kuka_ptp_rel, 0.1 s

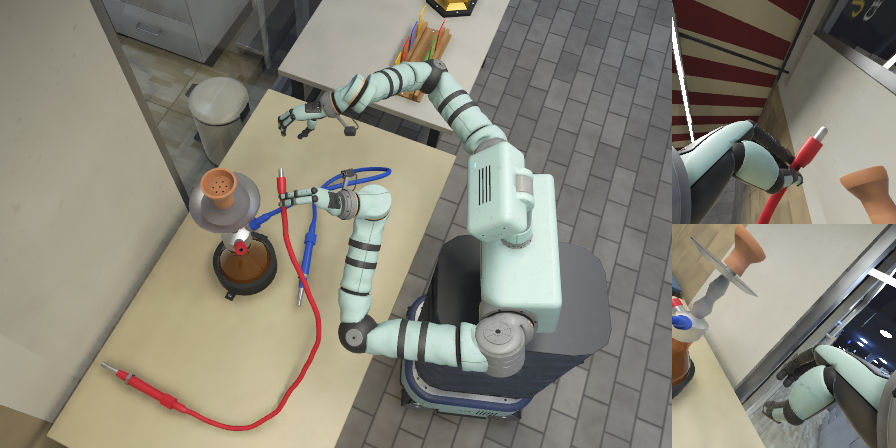R joints 73 76 -28 110 81 -76 66, 625 -251 1074, 41 15 -90, 90 11 43, 30, tips 13 18 104, 18 61 105, 3 61 105. L joints 89 19 -41 106 -5 -119 111, 589 25 1226, 98 13 -14, -8 -37 -93, 7, tips 13 -24 105, 18 -45 106, 3 -43 107. Torso joints 149. Base. Camera 419 600 2260, 5 -46 -89, -99 -12 0

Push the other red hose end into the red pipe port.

R: GRIP(30.6)
L: PTP_REL {A1 3.41, A2 0.84, A3 0.74, A4 -1.39, A5 3.51, A6 1.45, A7 -4.45}
L: GRIP(0.0)
